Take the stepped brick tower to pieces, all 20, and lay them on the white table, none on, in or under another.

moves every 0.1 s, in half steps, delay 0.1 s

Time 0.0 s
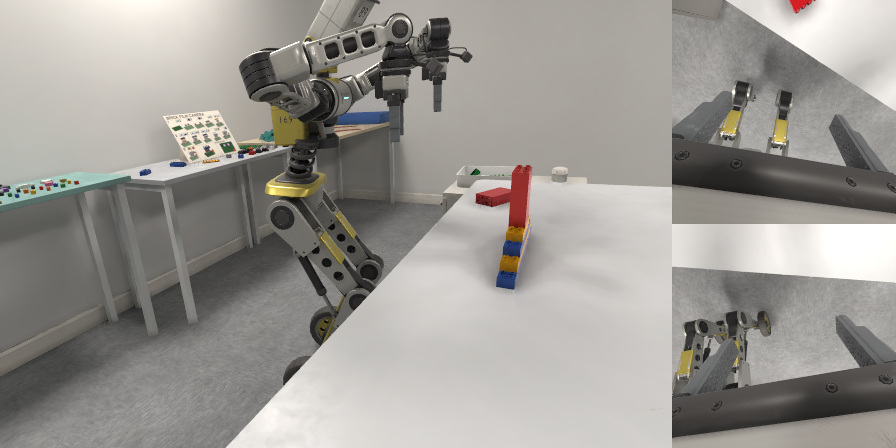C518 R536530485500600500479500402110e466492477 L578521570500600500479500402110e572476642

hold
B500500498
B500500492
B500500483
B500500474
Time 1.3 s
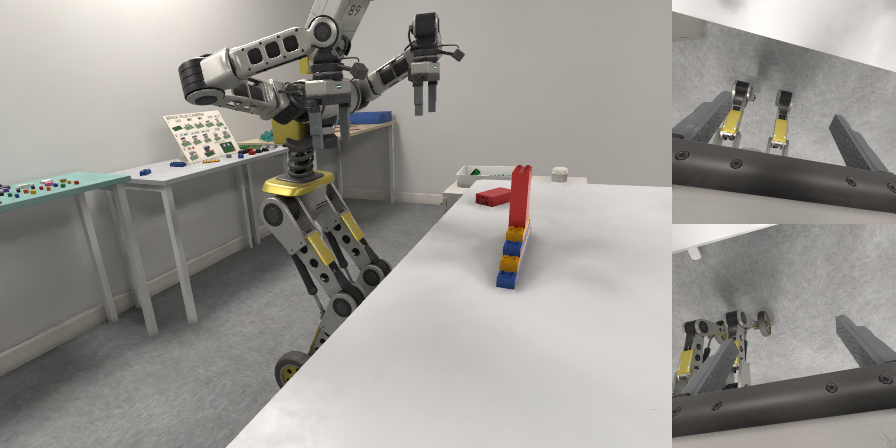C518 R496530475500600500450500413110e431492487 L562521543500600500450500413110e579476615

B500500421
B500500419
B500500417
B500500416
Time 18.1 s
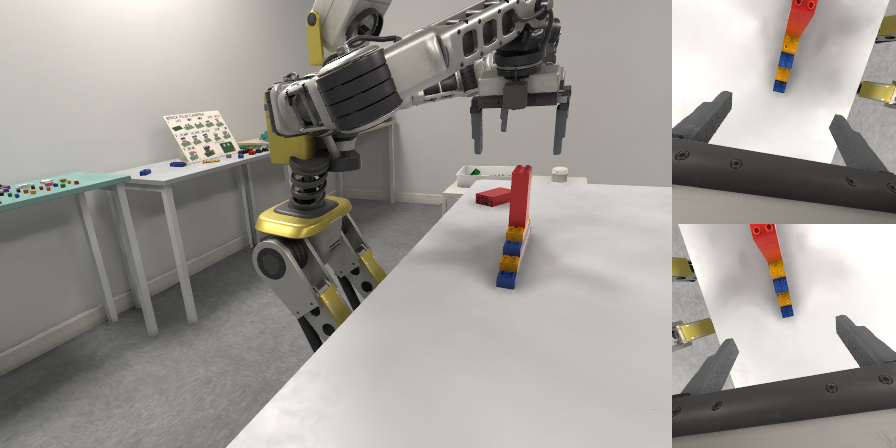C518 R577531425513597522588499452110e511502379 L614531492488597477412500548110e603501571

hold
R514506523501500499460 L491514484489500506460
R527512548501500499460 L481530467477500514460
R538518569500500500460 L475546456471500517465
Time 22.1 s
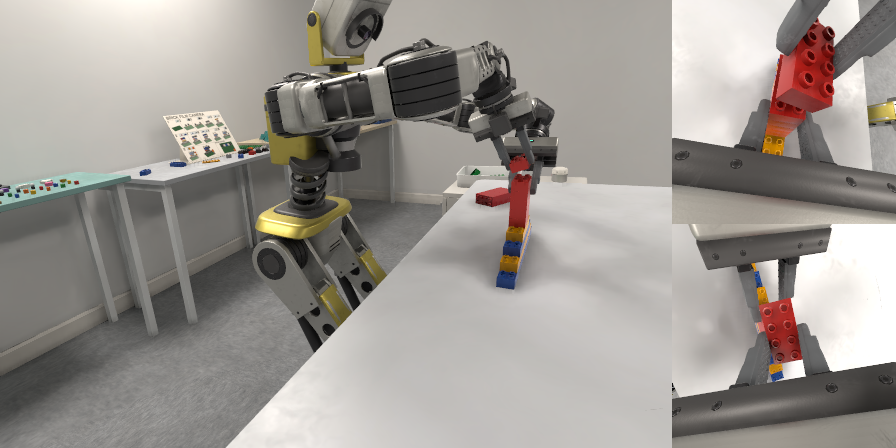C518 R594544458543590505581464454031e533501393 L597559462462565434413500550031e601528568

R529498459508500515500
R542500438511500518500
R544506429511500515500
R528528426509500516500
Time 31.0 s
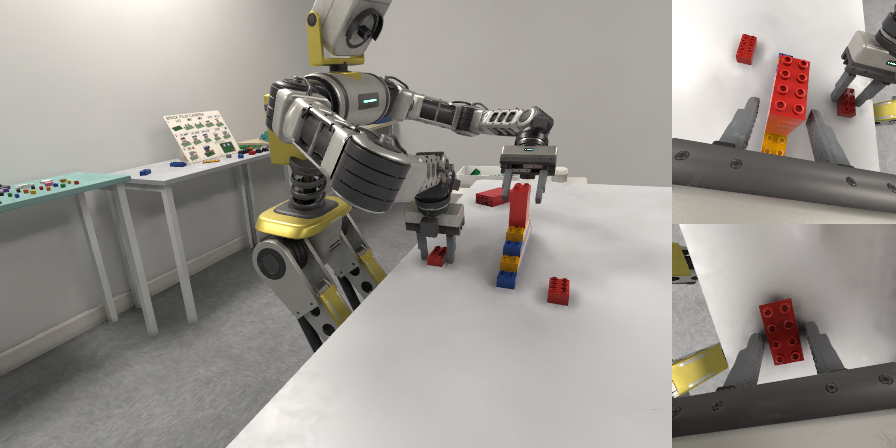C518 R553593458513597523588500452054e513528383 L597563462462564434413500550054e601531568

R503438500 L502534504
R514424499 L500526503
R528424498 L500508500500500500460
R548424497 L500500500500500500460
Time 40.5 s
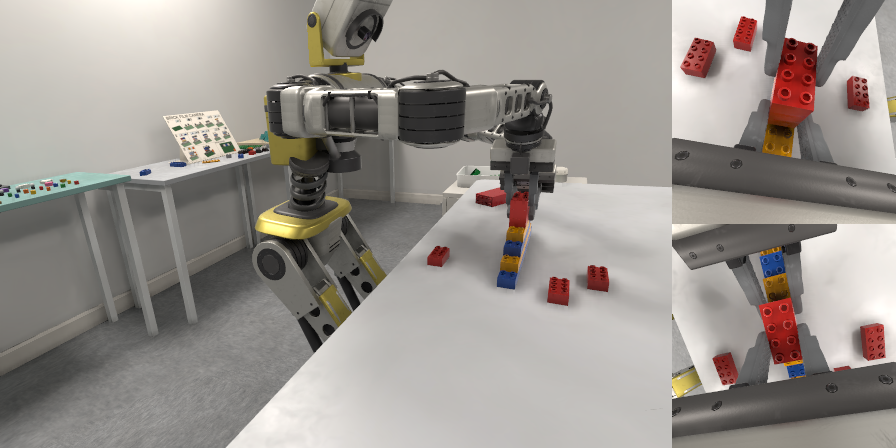C518 R595564457513597523587500451031e535511395 L598573462462564434413500550031e599534568

R499494501480500466500
R499492501481500467500
R500480500484500473500
R500468500489500479500
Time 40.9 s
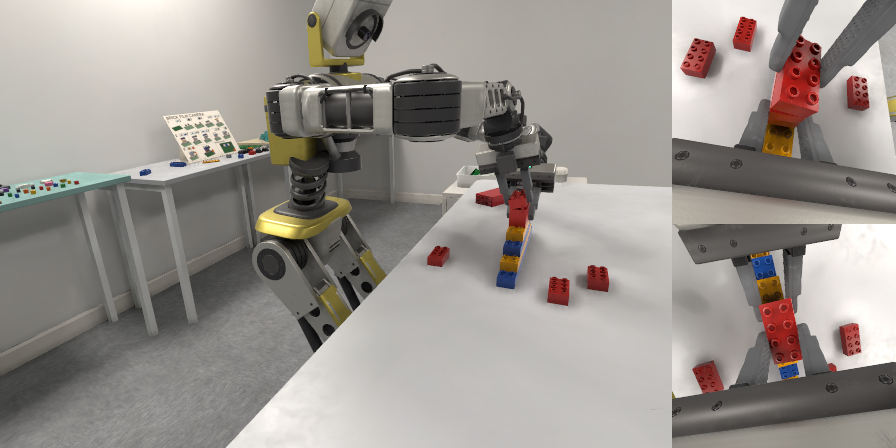C518 R594563458534593510584475452031e533509393 L598573462462564434413500550031e599534568

R500474500494500489500
hold
R499500501
hold
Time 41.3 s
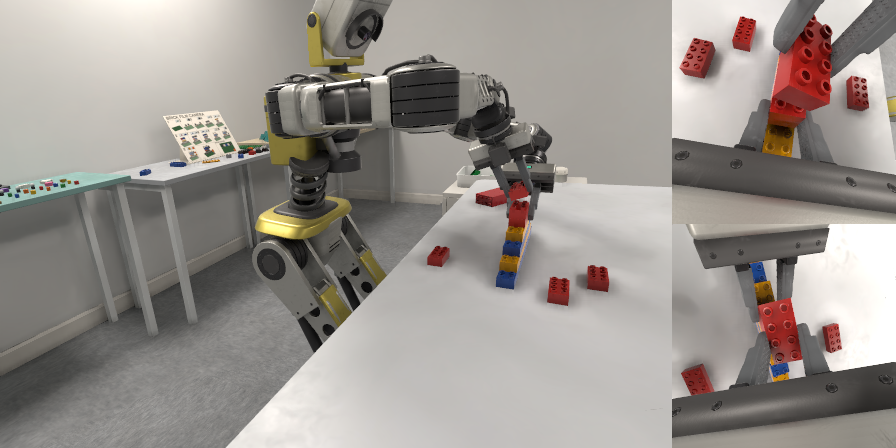C518 R594558458543590506581464454031e533506393 L597573462462564434413500550031e599534568

hold
hold
R516500479505500507500
R531498456508500515500
R544500432509500516500
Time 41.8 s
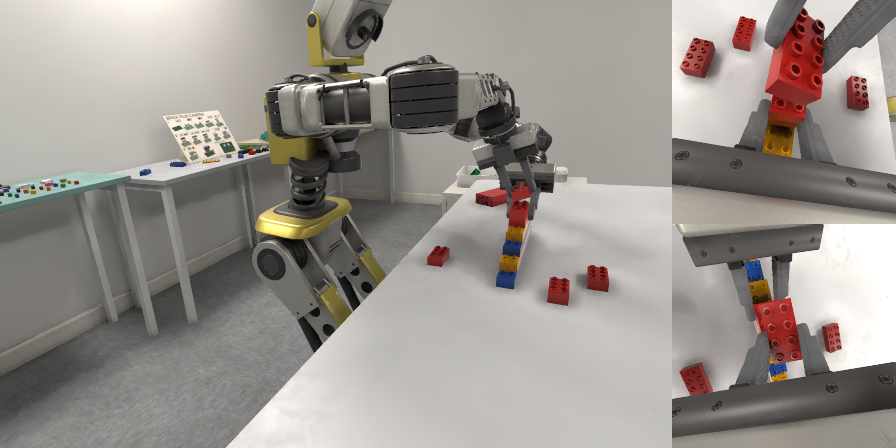C518 R597558455540591507582468453031e533506393 L598573462462564434413500550031e599534568

R549506421509500516500
R539522411509500516500
R523540411509500516500e484522488
R510554410509500516500e485524490
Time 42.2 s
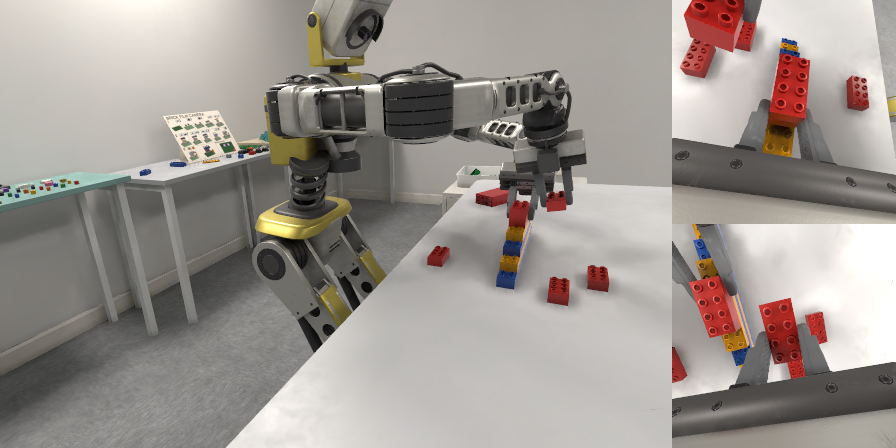C518 R605561438527595514586483452031e530509391 L598573462462564434413500550031e599534568

R505558413509500516500e491528495
R503560415509500516500e497532500
R505558413508500515500e505528507
R505564416e506528508
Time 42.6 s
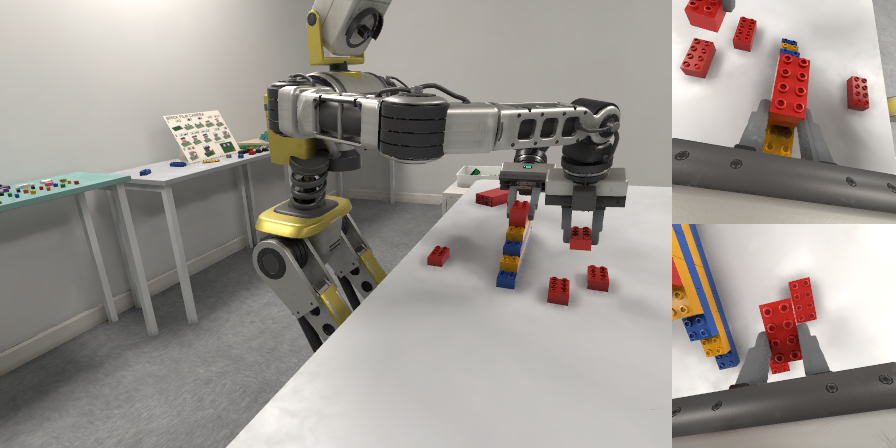C518 R607574419515596522587497451031e528515390 L598573462462564434413500550031e599534568

R505568425500500503500
R504566450
R501560477
R501544493
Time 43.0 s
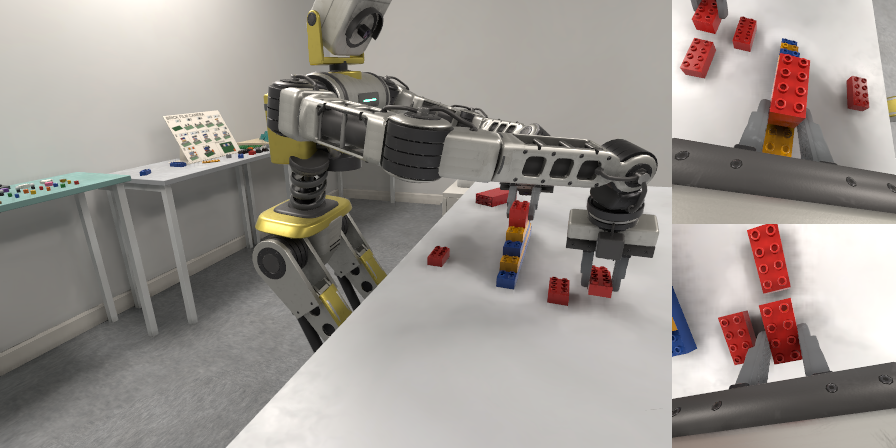C518 R608588406512597523587501451031e530521392 L598573462462564434413500550031e599534568

R501528499
R500512500
R499504501500500500517 L500500500500500500523
hold
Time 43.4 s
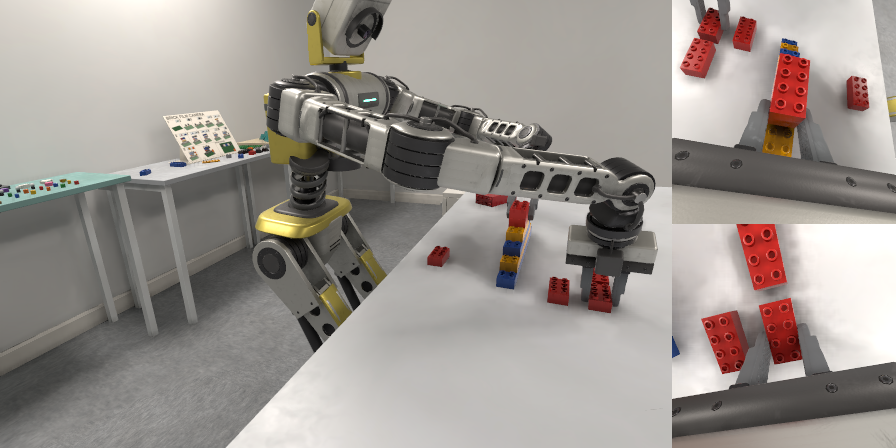C518 R608593405513597522587500451033e530525393 L598573462462564434413500550031e599534568

hold
hold
R500494500500500500506 L500502500501500499500
R501468499 L501518501508500494500
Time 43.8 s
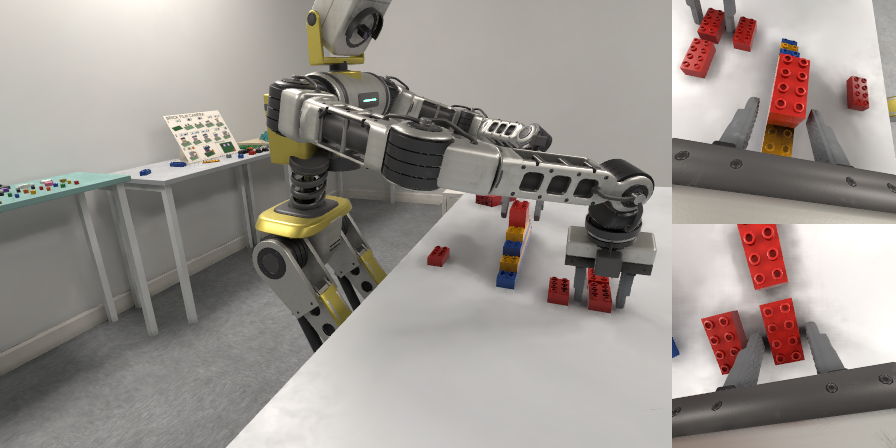C518 R608593405513597522587500451054e530525393 L598573462462564434413500550054e599534568

R500438503 L502534504515500492500
R497426521 L502526504511498494500
R494432546e495460488 L501510501504500498460
R491440570 L501502501500500500460
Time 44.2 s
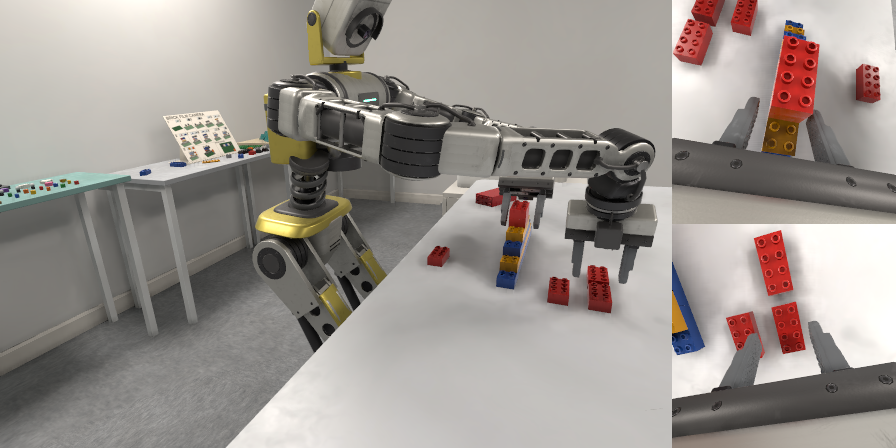C518 R607581408513597522587500451054e529520391 L598578463465571438413500549054e600533567

R490446587 L500500500500500500460
R487448596 L500500500500500500490
R486448597 L500500500500500500490
R485452599 L500500500500500500490
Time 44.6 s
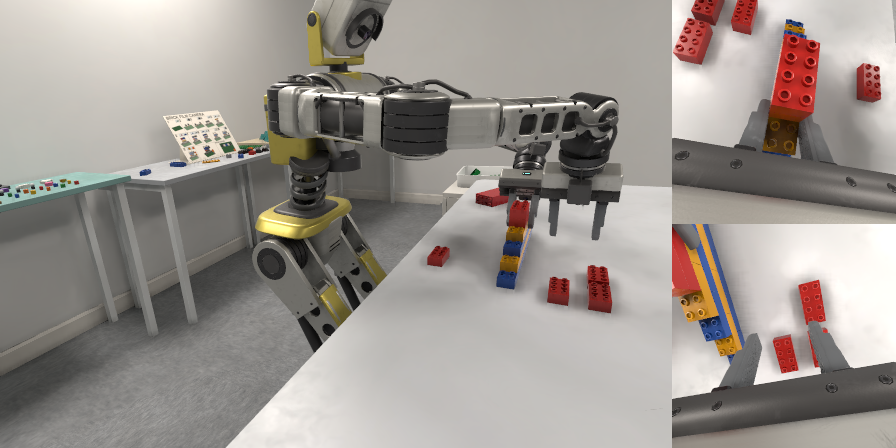C518 R605569427513597522587500451054e529514390 L598578463465571439413500550031e600534566

R483456597
R474474595e519480514
R467490591
R465504576
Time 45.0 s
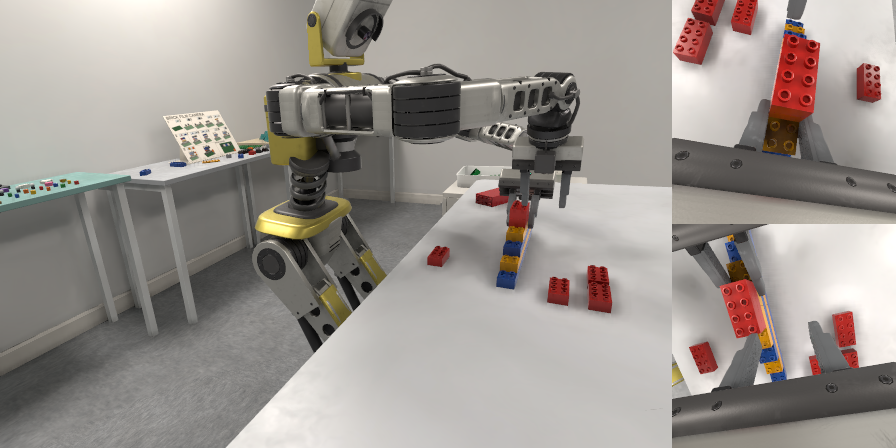C518 R600562448513597522587500451054e533509393 L598578463465571439413500550031e600534566

R472508555
R485508529
hold
R500500500
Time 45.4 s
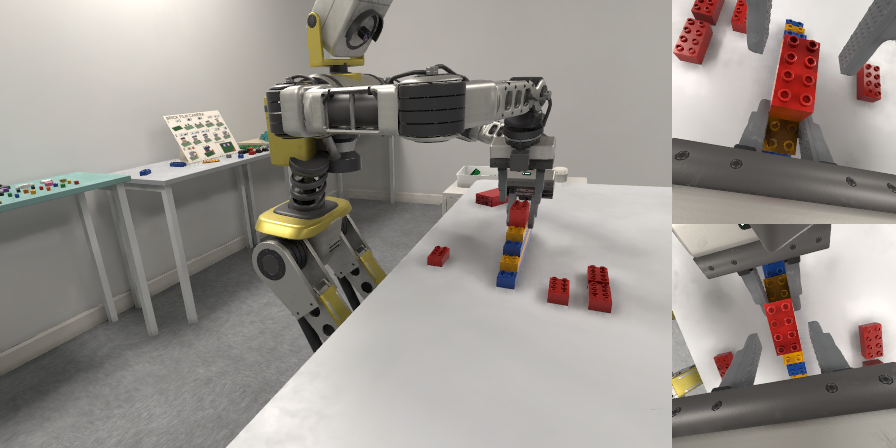C518 R595563457513597522587500451054e536509395 L598578463465571439413500550031e600534567

hold
R500504500
R501518499
R501532499500502500500
R501530499
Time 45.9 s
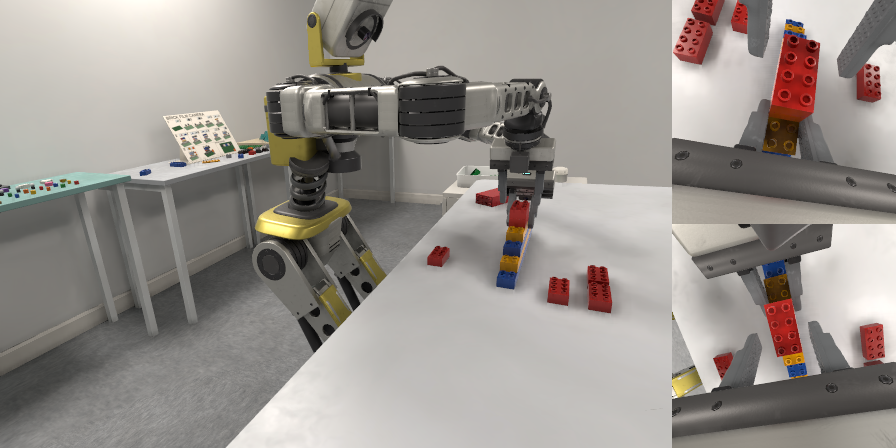C518 R595564457513597522587500451054e536510395 L598578463465571439413500550031e600534567

R500518500
R500508500
R500502500
hold
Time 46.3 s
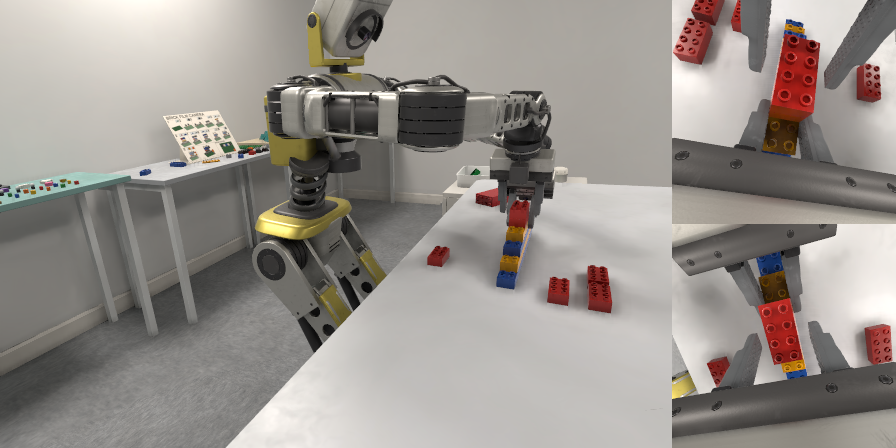C518 R595569457513597522587500450054e535513396 L598578463465571439413500550031e600534567

R500500500500500500460
R500500500500500500460
R500500500500500500461
hold
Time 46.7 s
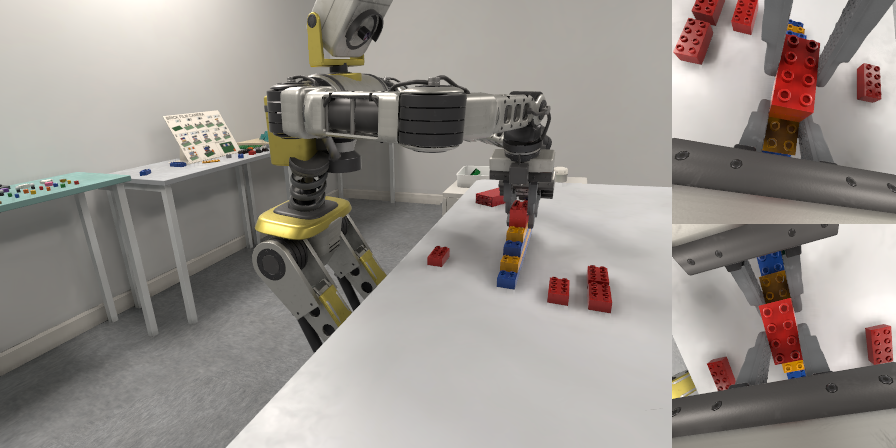C518 R595569457513597522587500450031e535513396 L598578463465571438413500549031e600534567

R501500499500500497500
R500498500492500485500
R500494500484500473500
R499494501481500467500
R499492501481500467500
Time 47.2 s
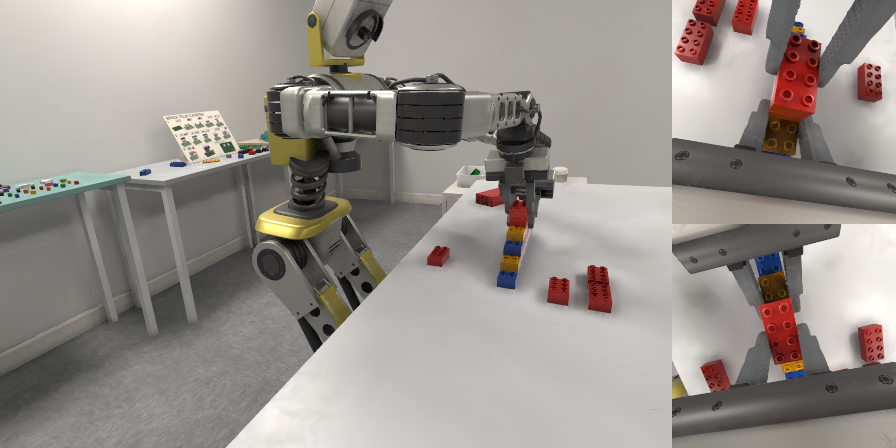C518 R595568457522596517586489450031e534511394 L598578463465571438413501550031e600534567

R497478500484500473500
R497466500488500481500e499470499
R499476501494500489500
hold
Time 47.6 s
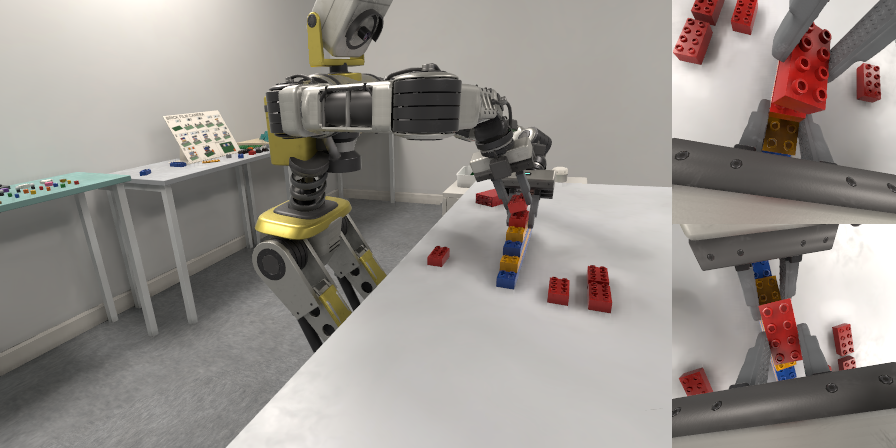C518 R594564457541591506581466453031e533507393 L598578463465571439413500550031e600534567

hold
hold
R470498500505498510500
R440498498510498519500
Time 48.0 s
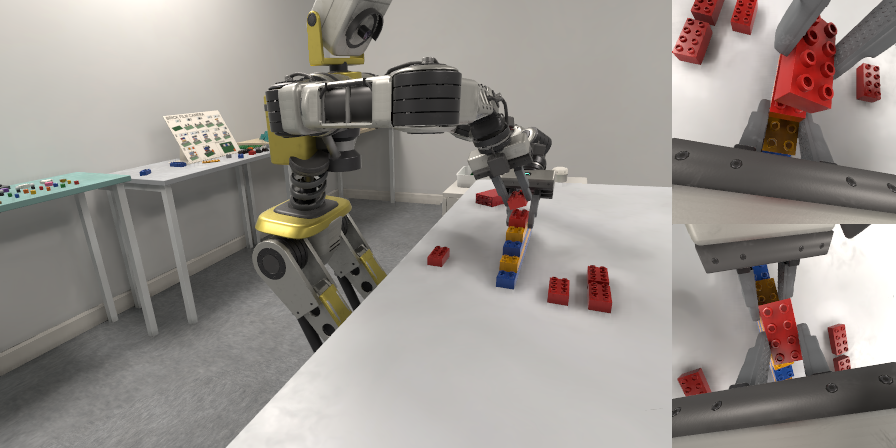C518 R594563458543590506581464453031e533506393 L598578463465571439413500550031e600534566

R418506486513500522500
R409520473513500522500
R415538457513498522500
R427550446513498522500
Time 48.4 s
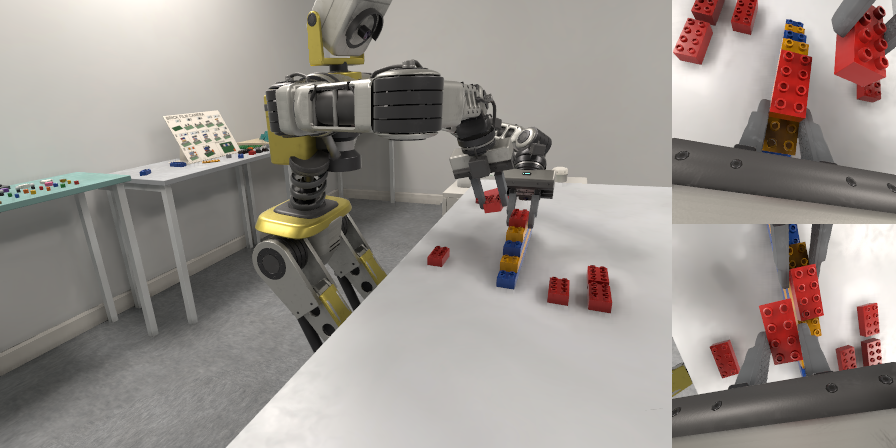C518 R579565455530594513585480452031e524508386 L598578463465571439413500550031e600534566

R433556440511500523500
R434556439511500521500
R441560440506500514500e421518475
R450564445e428516482
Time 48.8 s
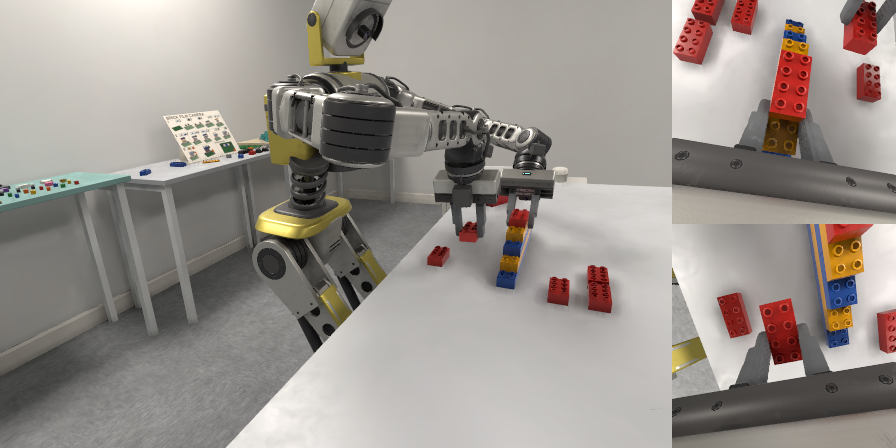C518 R564576442515597522587498451031e507514378 L598578463465571439413500550031e600534567

R467566465e458518493
R485560484
R497544495
R499526499
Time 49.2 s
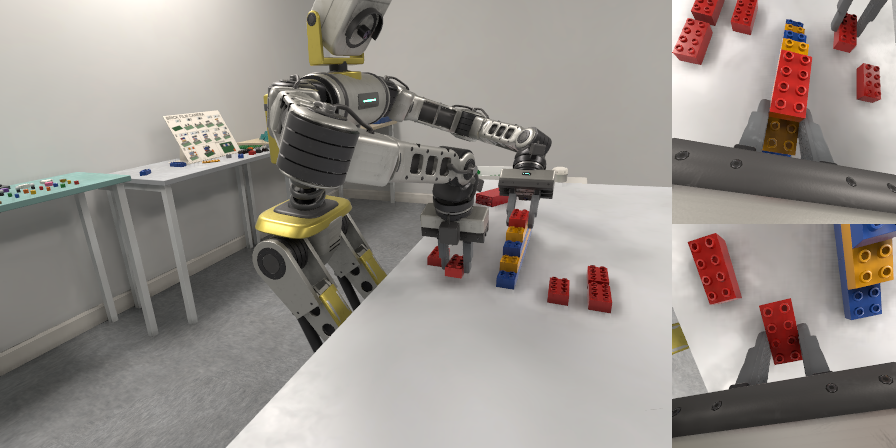C518 R556589434512597523587501451031e497518376 L598578463465571438413500550031e600534566

R500512500
R500504500500500500517 L500500500500500500523
hold
hold
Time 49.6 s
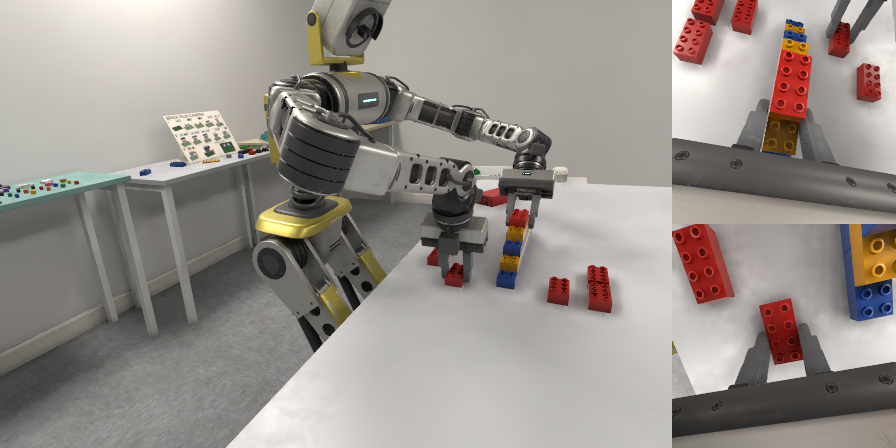C518 R556593434513597523587500451045e497519376 L598578463465571438413500550049e600534566

hold
R500494500500500500506 L499502501501500499500
R500466500 L503514505512500492500
R501438501 L506526511522500487500
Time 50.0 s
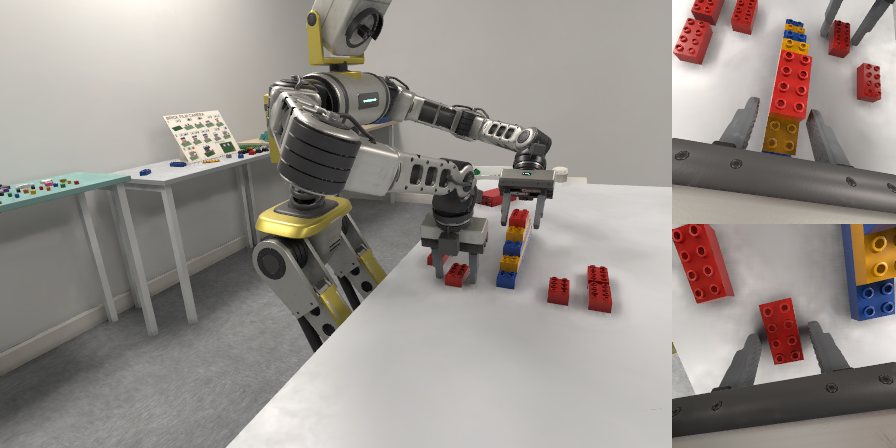C518 R556593434512597523587500451054e497519376 L598578463465571439413500550054e600533566

R515432510 L505520510516500491500
R528440522 L502508504505500497460
R545448540 L501502501500500500460
R558456549e578482521 L500500500500500500461
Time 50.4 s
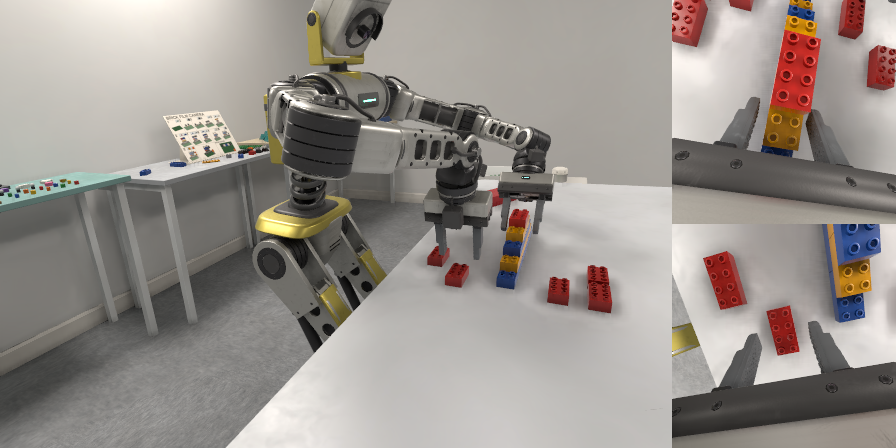C518 R559580436512597523587500451054e500515376 L599582465470579447413500550039e601532564

R564460554e585482530
R566460556e583480533
R566462556500502500500
R570468551 L500500500
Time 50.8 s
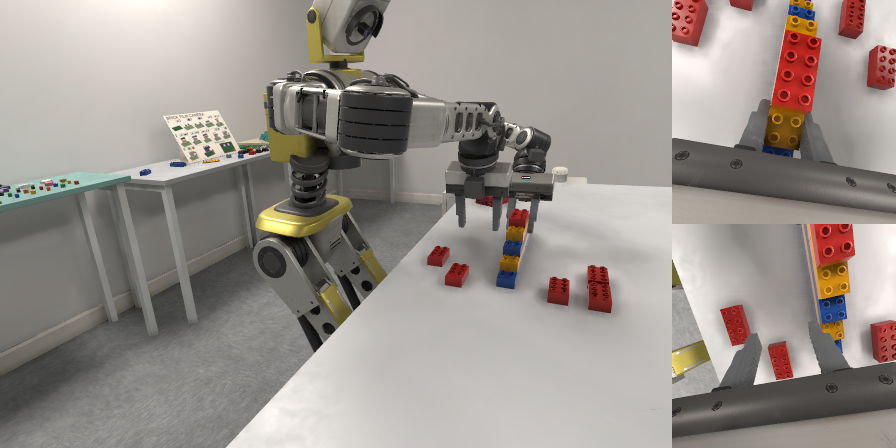C518 R572570448512597523587500451054e517511382 L599582464470579446413500550031e601532564

R576478538
R578498524
R569508513501500499500
R551510505
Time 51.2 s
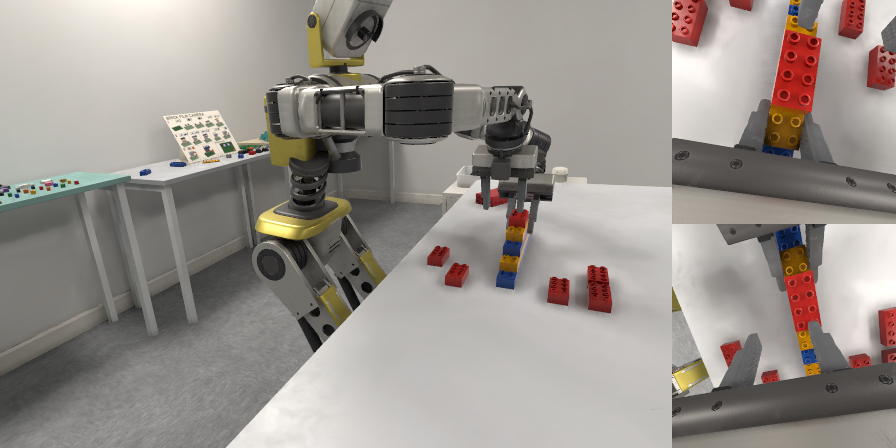C518 R588566456512597522587501451054e532509392 L599582464469579447413500550031e601532564

R528506501
hold
hold
hold
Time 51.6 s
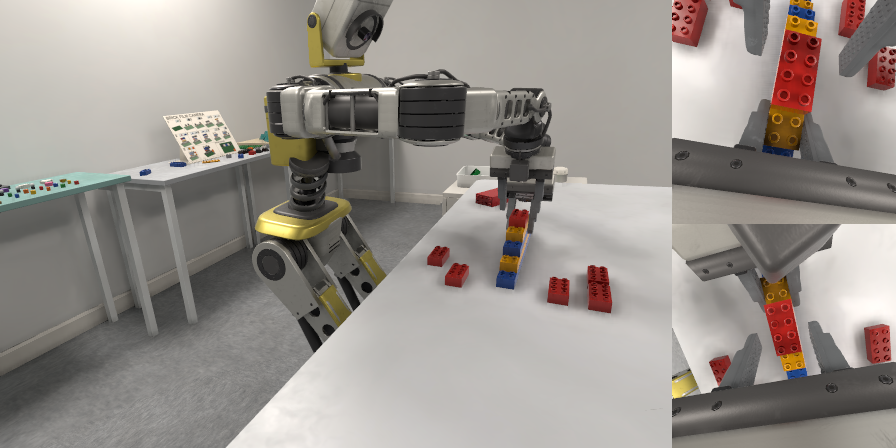C518 R595567457512597523587500451054e536511396 L599582464469579447413500550031e601532564

hold
R500520500
R500536497
R499532499
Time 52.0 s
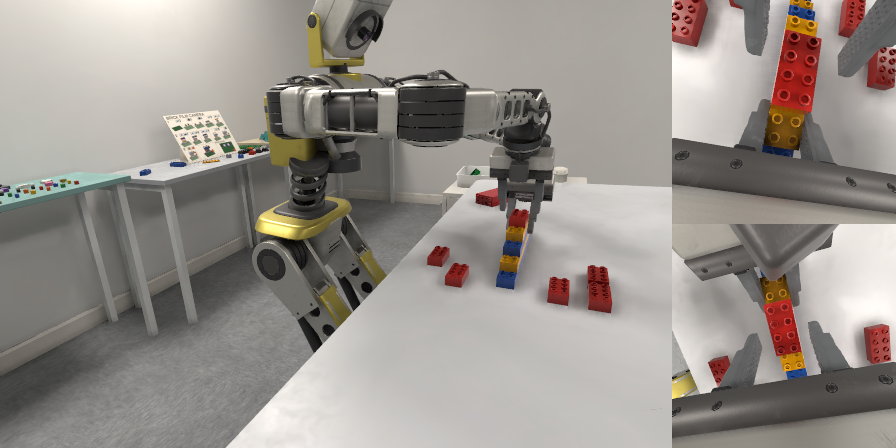C518 R595569457513597523587500450054e535511395 L599582464470579447413500550031e601532564

R501516499e499498499
Re500494500
R500502500
hold
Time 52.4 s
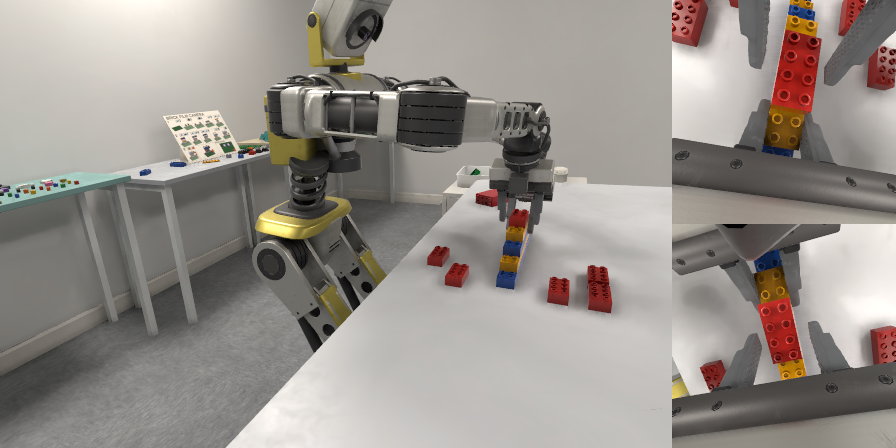C518 R595573457513597523587500450054e535513396 L599582464469579447413500550031e601532564

R500500500500500500460
R500500500500500500460
R500500500500500500460
R500500500500500500490
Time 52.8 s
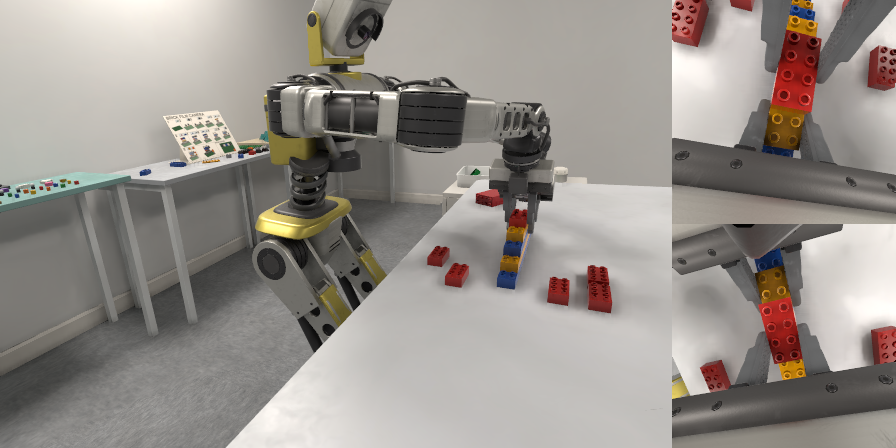C518 R595573457513597523587500451031e535513396 L599582464470579446413500550031e601532564

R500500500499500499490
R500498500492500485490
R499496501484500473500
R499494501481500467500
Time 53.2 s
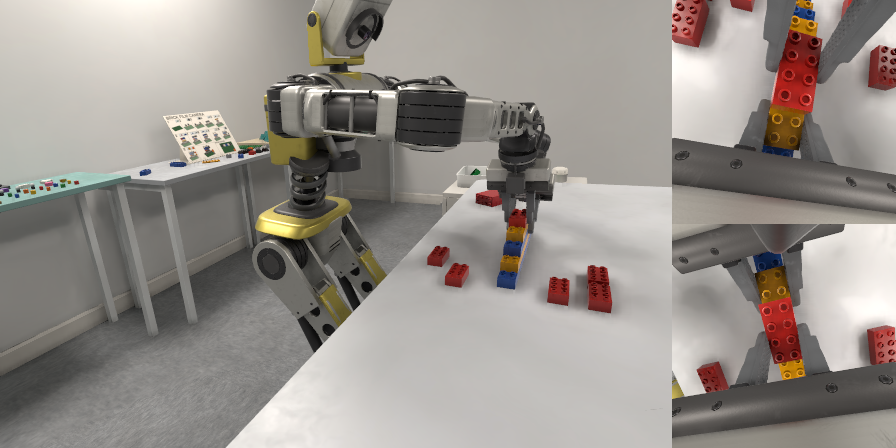C518 R595573457519596519587493450031e535512395 L599582464470579446413501550031e601532564

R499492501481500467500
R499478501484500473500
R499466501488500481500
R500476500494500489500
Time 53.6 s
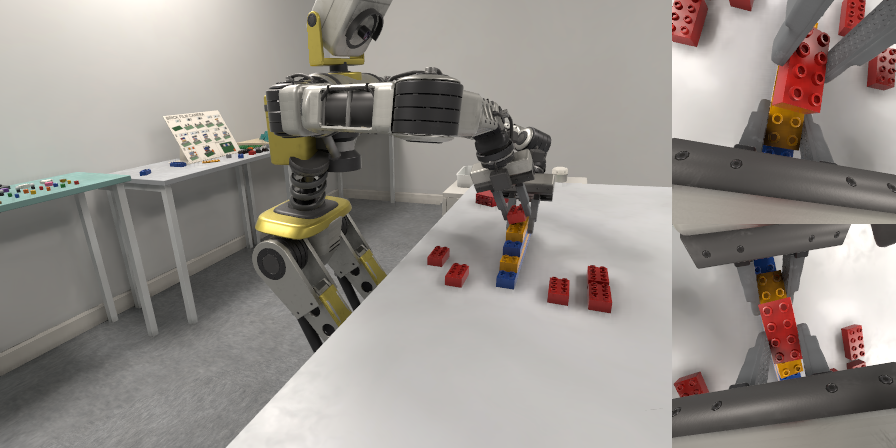C518 R594570457540591507582468453031e533509394 L599582464469579447413500550031e601532564

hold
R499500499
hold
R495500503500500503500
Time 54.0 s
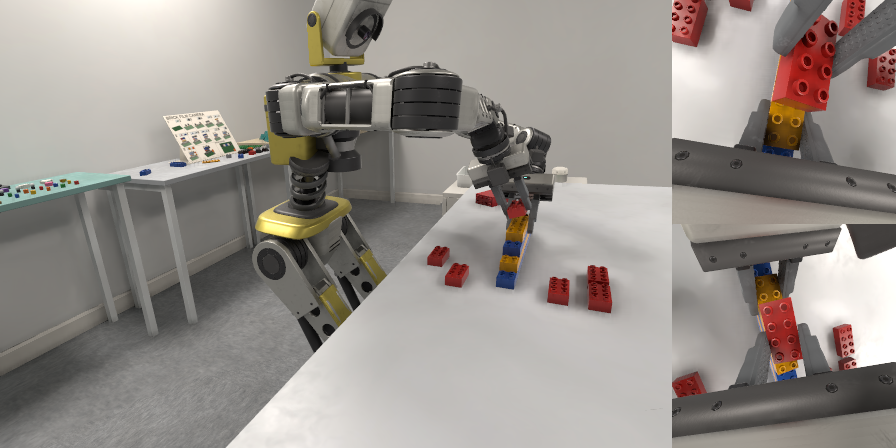C518 R594568457543590506581464453031e533508393 L599582464469579447413500550031e601532564

R475498516505500510500
R452498530509498516500
R431510538511498521500
R419526546513500522500e501512501
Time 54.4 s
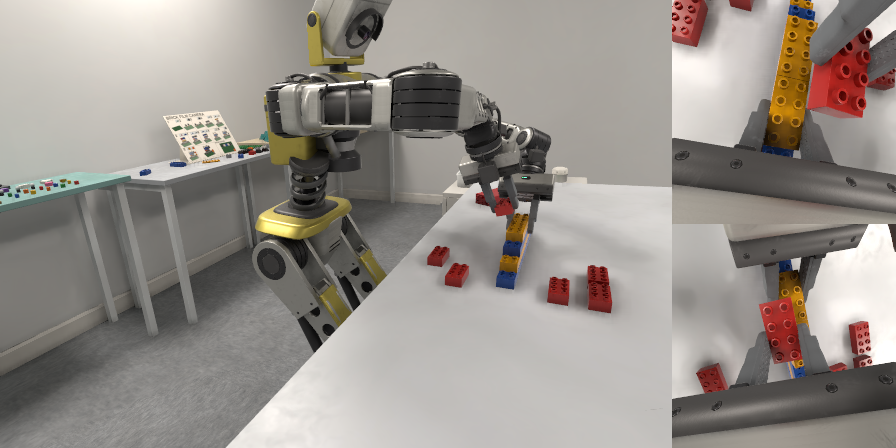C518 R587568462536593510584473453031e533508393 L599582464469579447413500550031e601532564

R418542547513500522500
R422556546513498522500
R427564543513498522500
R436566536511500521500
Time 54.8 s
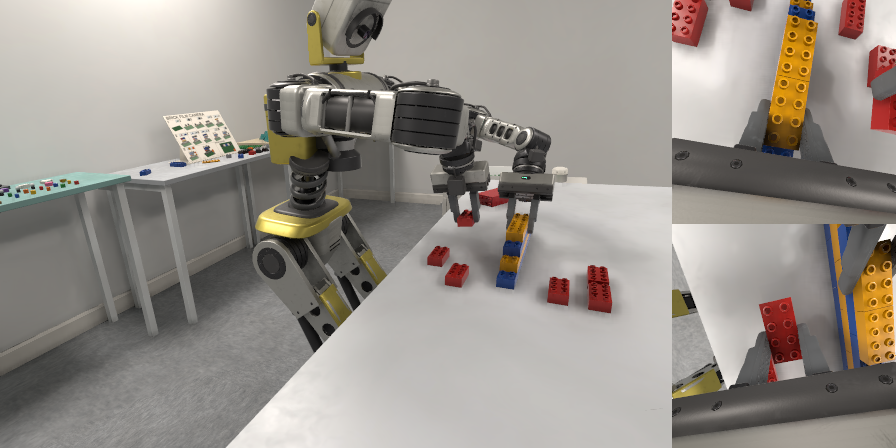C518 R570578471520596519587491451031e534513394 L599582464469579447413500550031e601532564

R459564522508500512500
R482560508
R496544502
R499526501
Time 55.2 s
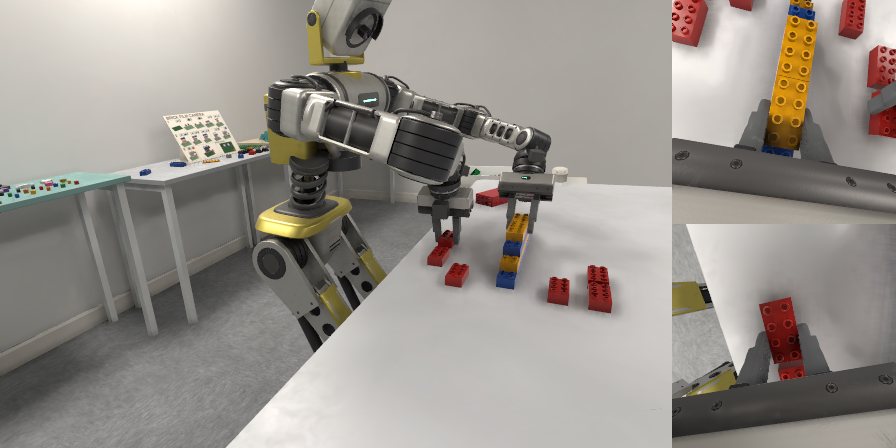C518 R562591475513597523587500451031e533523395 L599582464469579447413500550031e601532564

hold
R500502500500500500517 L500500500500500500523
R500502500499500501500
hold
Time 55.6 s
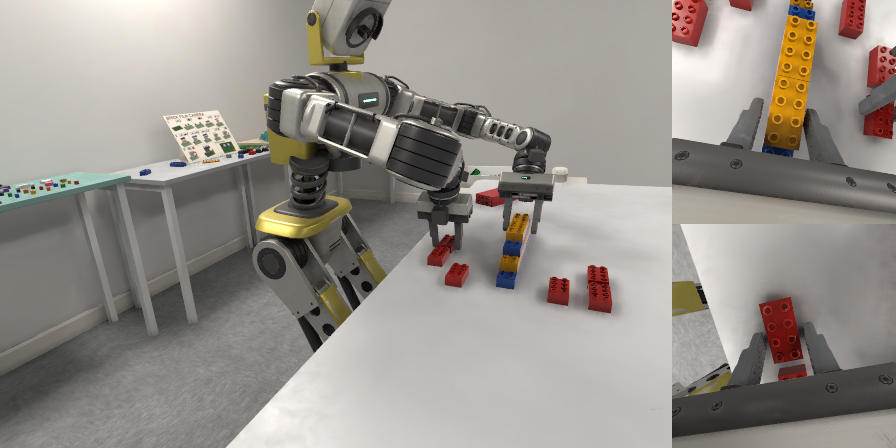C518 R562593475513596523587500451048e533525395 L599582464470579447413500550054e601532564

hold
R501494499500500500506 L502502504
R501468499e504474496 L511512518504500498500
R503440497 L519522533510500495500
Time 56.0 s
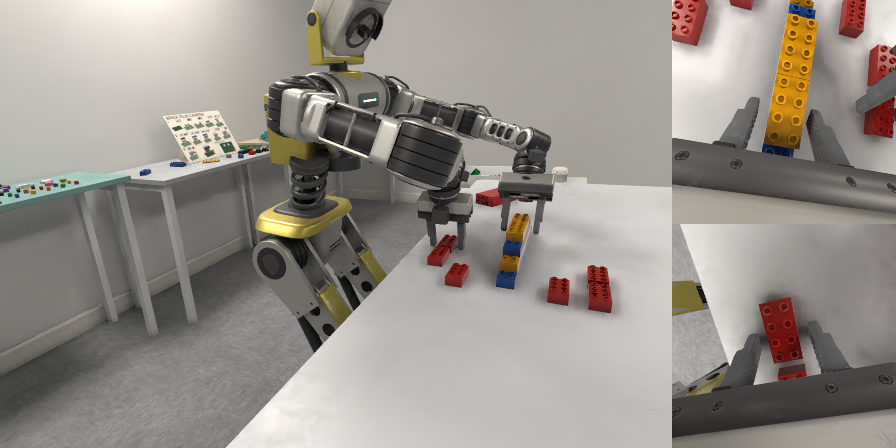C518 R562592475512597523587500451054e533525396 L599582465470579447413500550054e601532564

R517432493 L520522534511500494500
R535440488 L516518527508500494500
R557450478 L509512516505500497500
R572458473 L503504505503500500460
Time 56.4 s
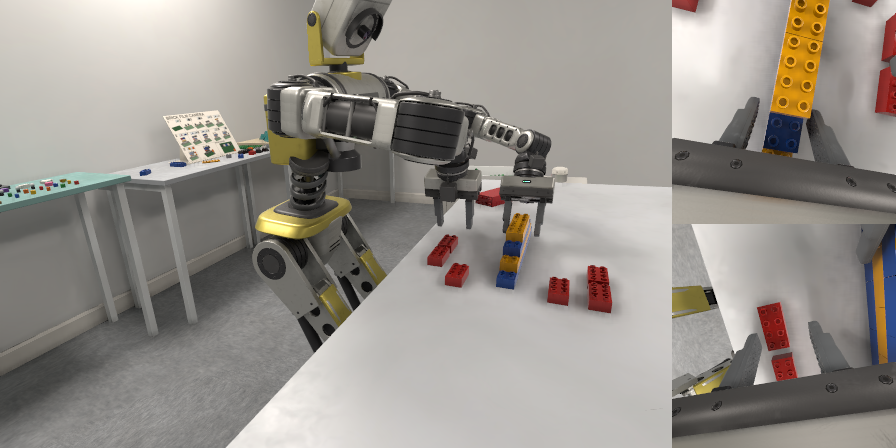C518 R567578473512597523587500451054e534517394 L603587472473584452413500550054e601531567

R582462471500502500500 L500500500500500500460
R585468471 L499500499500500500460
R583482472 L500500500500500500490
R582498477 L500500500500500500490
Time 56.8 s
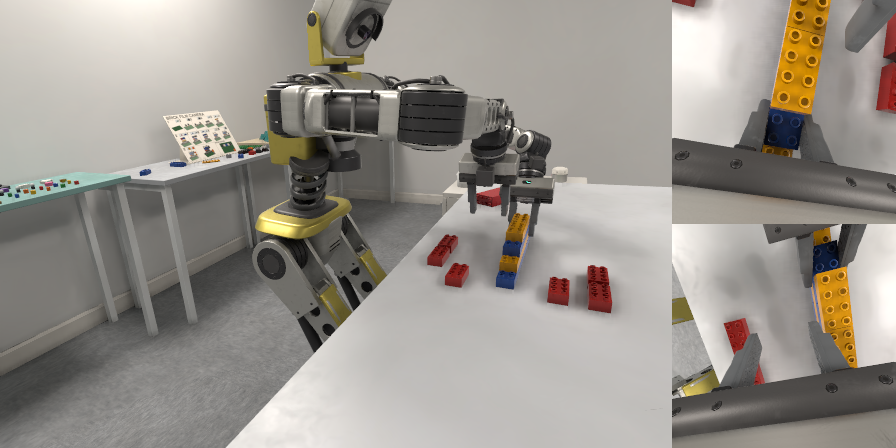C518 R585571467512597523587500451054e536512396 L603587472473584453413500550031e601531567

R568508483e523502526 L500500500500500500490
R552510490e518502522
R527508494e511502512
R508504497
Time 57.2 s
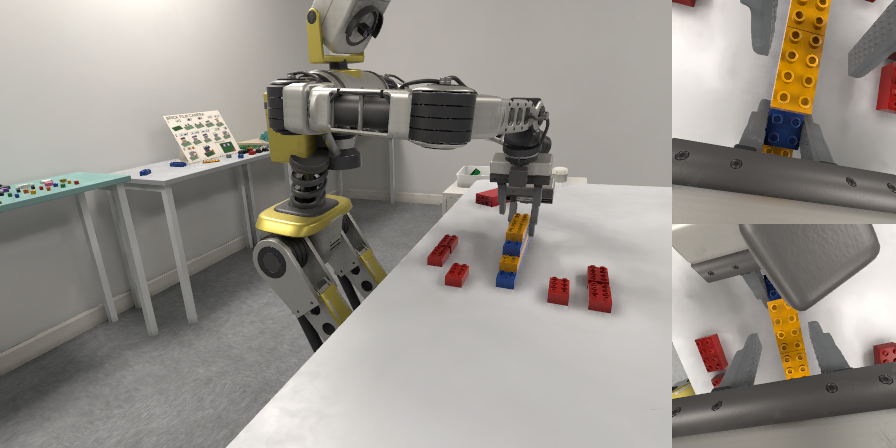C518 R598572464512597523587501451054e540513401 L603587472473584453413500550031e600531567

hold
hold
R501518501
R501536501500498500500
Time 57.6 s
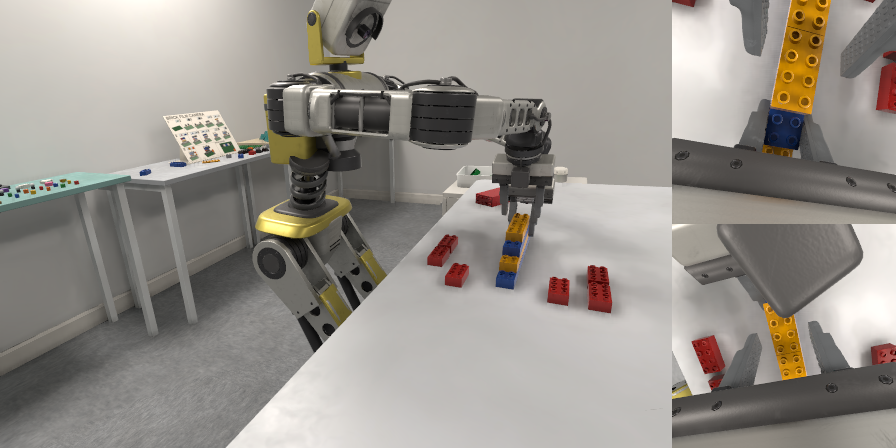C518 R599572464513597523587500451054e540513401 L603587472473584453413500550031e601531567

R501532501
R500518500
hold
R500502500
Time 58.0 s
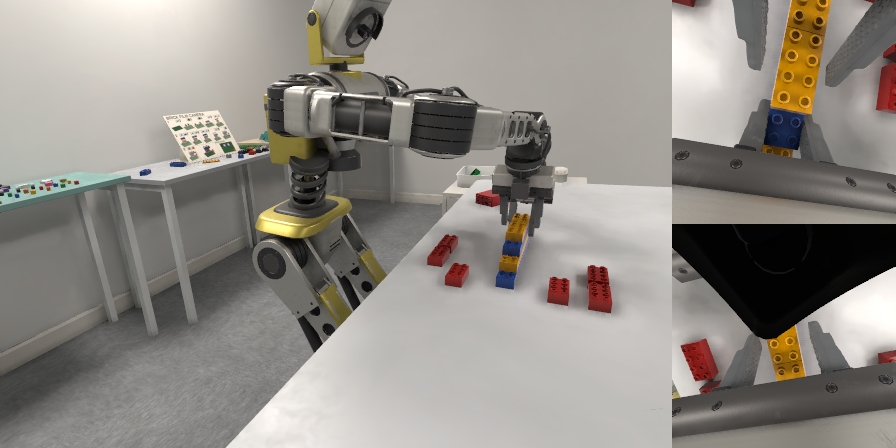C518 R599578464512597523587500451054e541516402 L603587472473584453413500550031e601531567

R500500500500500500460
R500500500500500500460
R500500500500500500460
R501500499500500500490
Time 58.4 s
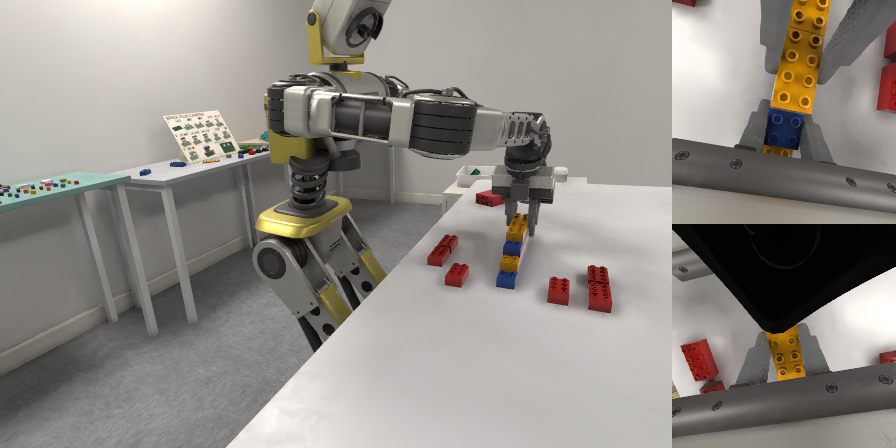C518 R599578464512597523587500451031e541516402 L603587472473584453413500549031e601531567

R501500499500500497490
R500498500492500485490
R500496500484500473500
R499494501481500467500
R499492501481500467500
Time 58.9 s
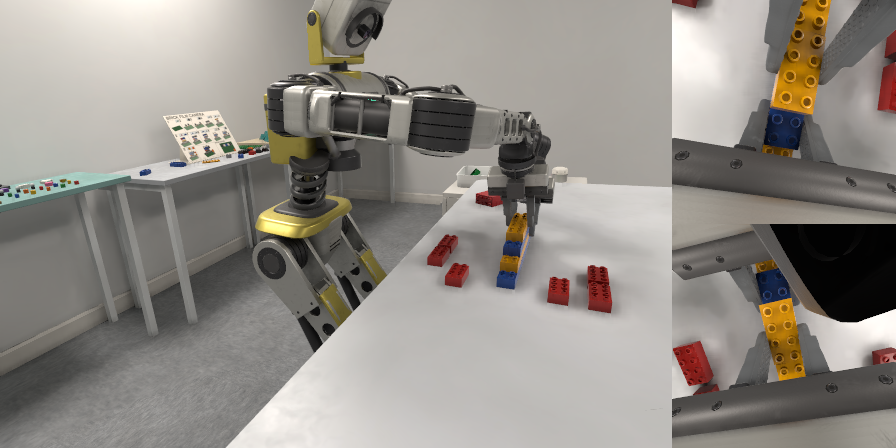C518 R599578464522596517587489452031e540515401 L603587472474584452413501550031e600531567

R499478501484500473500e500476497
R500466500489500479500e500470497
R499476501494500489500e501484501
hold
